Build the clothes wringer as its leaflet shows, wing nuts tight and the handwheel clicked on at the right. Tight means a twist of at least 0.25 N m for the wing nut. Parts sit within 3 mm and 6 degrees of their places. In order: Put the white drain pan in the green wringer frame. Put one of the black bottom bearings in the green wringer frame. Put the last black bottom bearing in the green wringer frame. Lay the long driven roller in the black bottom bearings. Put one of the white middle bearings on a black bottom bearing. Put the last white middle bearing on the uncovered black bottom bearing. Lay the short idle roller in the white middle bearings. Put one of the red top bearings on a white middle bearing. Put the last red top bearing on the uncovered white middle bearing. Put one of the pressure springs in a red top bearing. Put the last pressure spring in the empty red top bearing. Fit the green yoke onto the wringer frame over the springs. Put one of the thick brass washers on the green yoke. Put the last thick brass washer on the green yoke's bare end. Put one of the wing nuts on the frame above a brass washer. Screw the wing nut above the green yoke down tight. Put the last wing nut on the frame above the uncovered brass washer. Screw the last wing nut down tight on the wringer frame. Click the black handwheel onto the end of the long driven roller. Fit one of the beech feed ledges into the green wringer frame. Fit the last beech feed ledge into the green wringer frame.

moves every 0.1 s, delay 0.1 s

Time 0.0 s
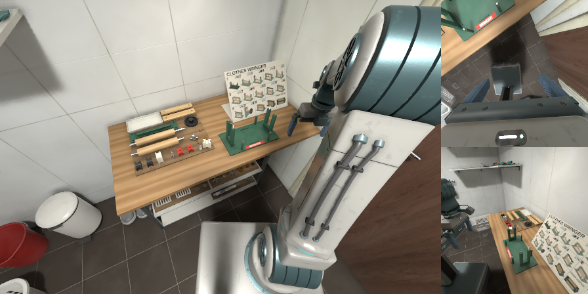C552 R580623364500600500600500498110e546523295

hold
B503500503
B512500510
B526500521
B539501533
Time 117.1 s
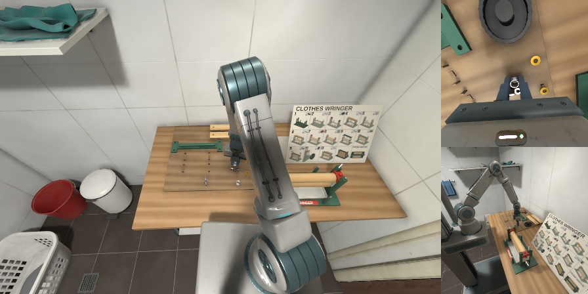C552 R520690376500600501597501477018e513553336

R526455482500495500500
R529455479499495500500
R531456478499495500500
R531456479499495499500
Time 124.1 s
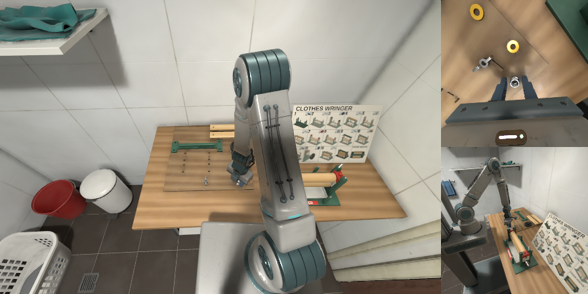C552 R522694350500600501576501435032e521548334

hold
R500500500500500500468
hold
hold
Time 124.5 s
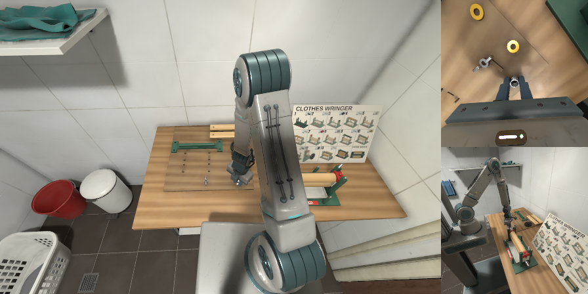C552 R522694350500600501576501435019e521548335

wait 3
R500489500
R501476500500499500500
R508462499500497500500
R517455499500495500500
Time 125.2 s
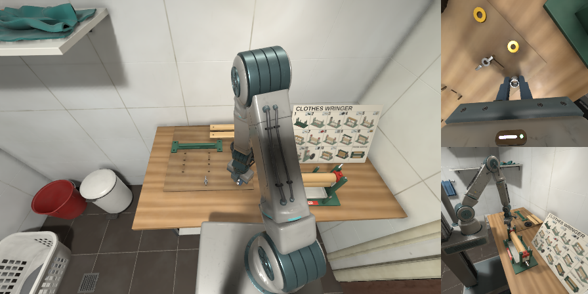C552 R522690350500600501576501435019e519545330

R527452499499493500500
R533453498499492499500
R536453497499491499500
R537453497500490499500
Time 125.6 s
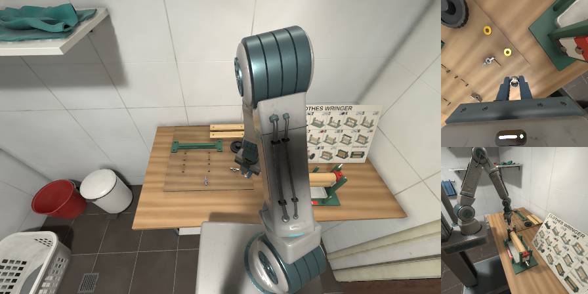C552 R531672350499600501582501442019e520533314

R538455498500490500500
R541458498500489499500
R546463498499489499500
R551469498499489499500
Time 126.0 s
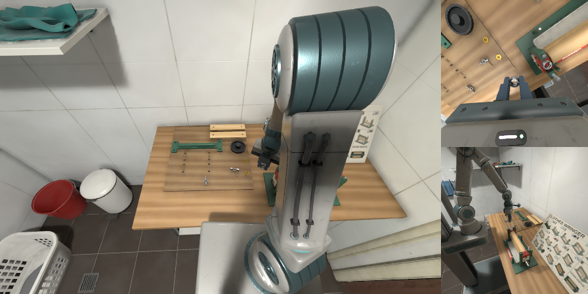C552 R546653349499600501589501454019e530524298

R555479498499490500500
R557488498500490500500
R559495497500490499500
R559500497500490499500
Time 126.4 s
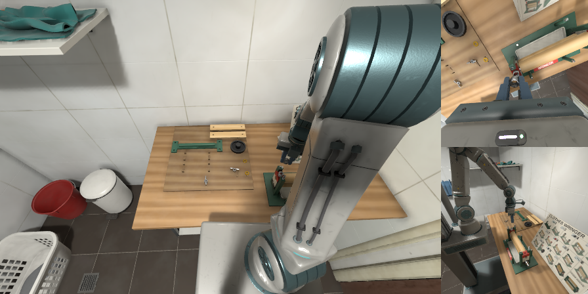C552 R567644348499600500595501468019e538522294

R559502497500490499500e515509525
R560503497500490499500
R560502497500490499500
R560502497500490500500
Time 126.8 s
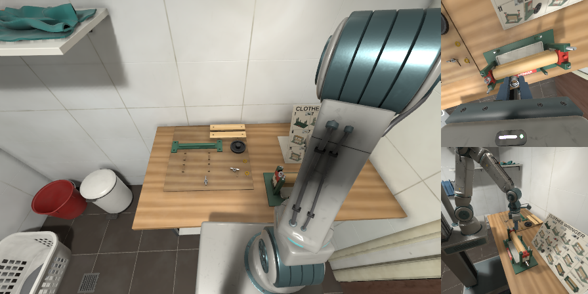C552 R591644347500600500598500481019e544525302

R559502497500490500500
R558504497500490499500
R552509497500491499500
R543515498500493499500
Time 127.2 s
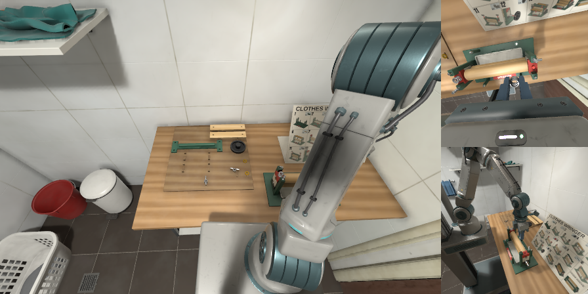C552 R614645345499600500600501495019e556531311

R525522499
R509526500
R500523500
R499516500e504508509
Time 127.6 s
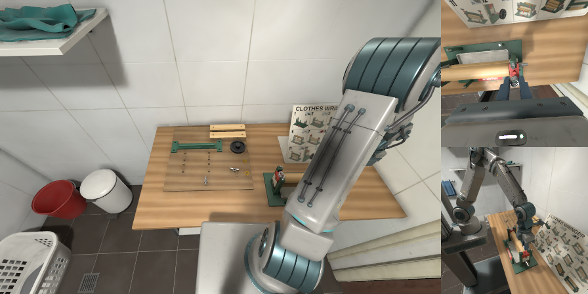C552 R626653345500600500600500501019e566537317

R499508500
R500503500
hold
hold
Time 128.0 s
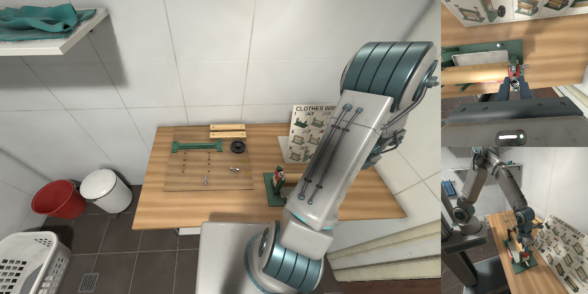C552 R626658345500600500600500501019e567539320

hold
hold
R500505500500500501500
R501510500
R501512500
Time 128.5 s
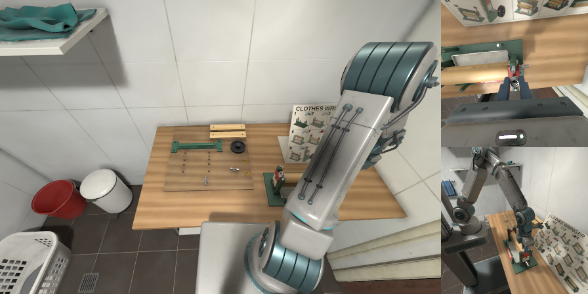C552 R626658345500600500600500501019e567539320

R500510500
R500508500
R500507500
hold
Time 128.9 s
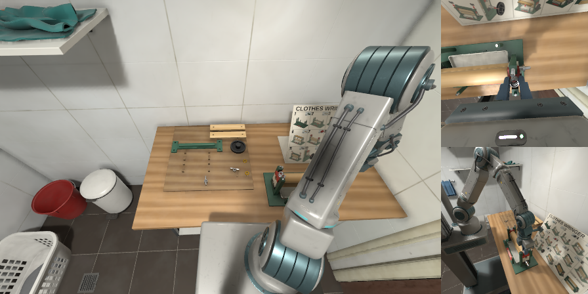C552 R626663345499600500600501501019e569541322

hold
R500500500
hold
hold
R500500500500500500510
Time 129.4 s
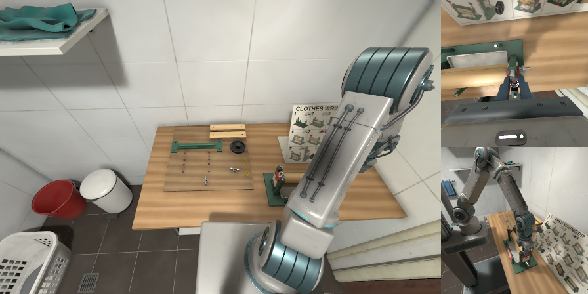C552 R626664345499600500600501501019e570542322

R500500500500500500509
hold
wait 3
R500489500
R499476500
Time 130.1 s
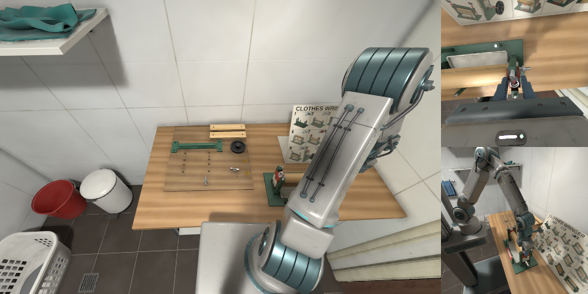C552 R626664345499600500600501501028e570542322

R497461501500499500500
R491457503500497500500
R475468510500492500500
R457485516500488500500
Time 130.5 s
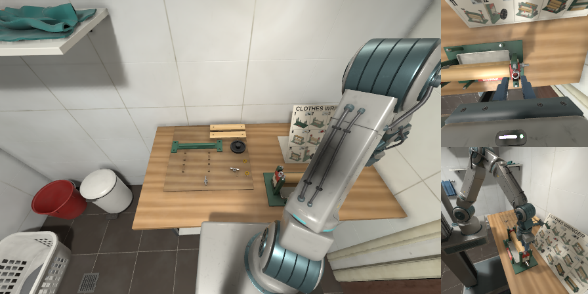C552 R625651345499600500600501503028e564536316

R446496521500485500500
R444498522500484500500e472491493
R444498521500484500500
R445498521500484500500
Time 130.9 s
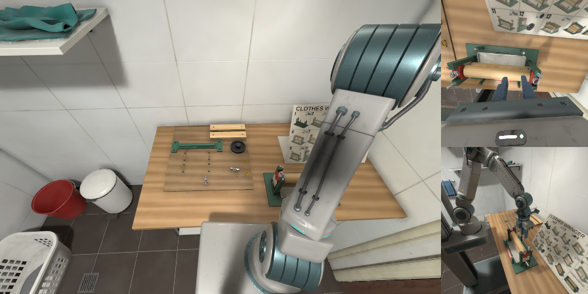C552 R606647353500600500598500522028e554530311

R445499521500484500500
R446501521500484501500
R445502522500484501500
R445504521500485500500
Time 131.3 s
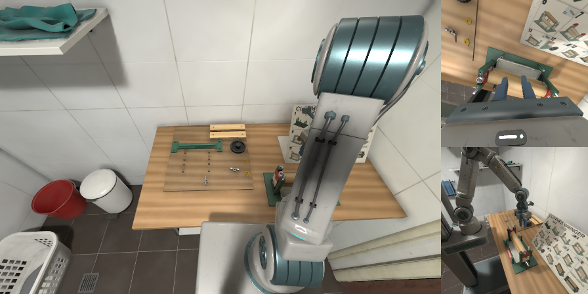C552 R584646361500600500590500543028e545528309

R445506521500485500500
R446508520500484500500
R446509521500484501500
R446509521500484501500e479507512
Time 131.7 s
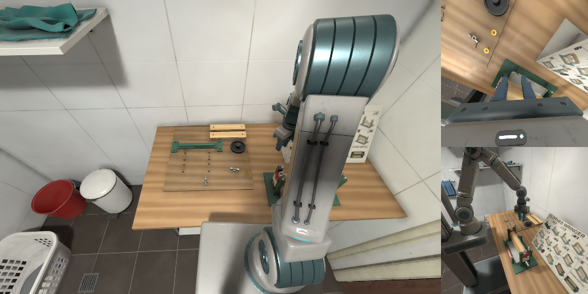C552 R563648369500600500579500561028e538529311

R445509521500484500500e478508513
R445510521500484500500e479509513
R446510521501485500500e481510514
R447509521501485500500e480512514
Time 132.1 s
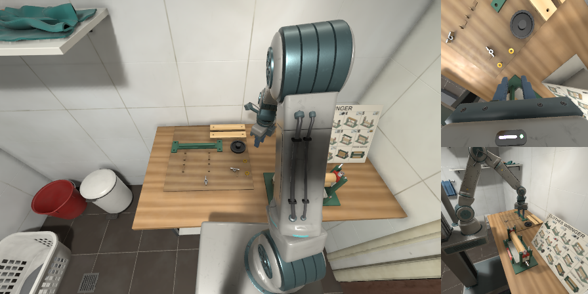C552 R541652378500600499564501577028e530532316

R446509521500484500500e479513515
R446510521500484501500e479515515
R446510521500484501500
R446509520501484500500
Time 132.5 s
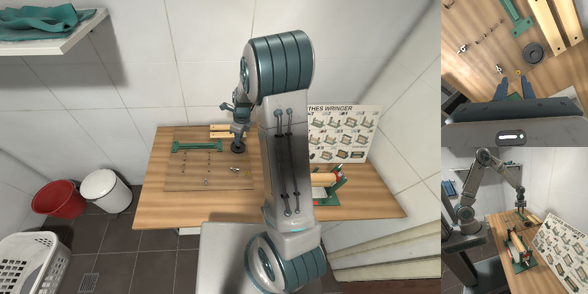C552 R519656386500600499546501589028e522537322

R446509521501484500500
R446510520500485500500
R446510521500485500500
R446509521500484500500
